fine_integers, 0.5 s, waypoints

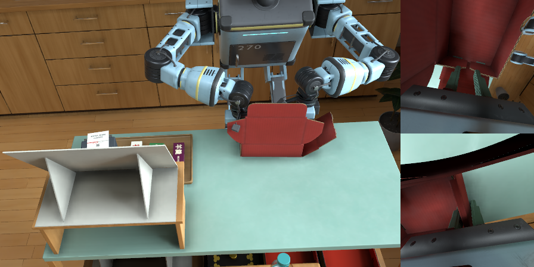R 513 -118 29, 1 0 -100, -6 -100 0, 17. L 526 96 74, 5 0 -100, -100 6 -5, 31. Base. Camera 1599 -212 1184, -70 -3 -72, 1 100 -6
51258,-11761,2893,-31370,889,-170,1750,52577,9629,7415,-21282,22599,-620,3112,0,0,0

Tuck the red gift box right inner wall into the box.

51612,-11791,3132,-31416,887,-1608,1713,52527,9674,6707,-21287,22606,-514,3256,20,-19,-3
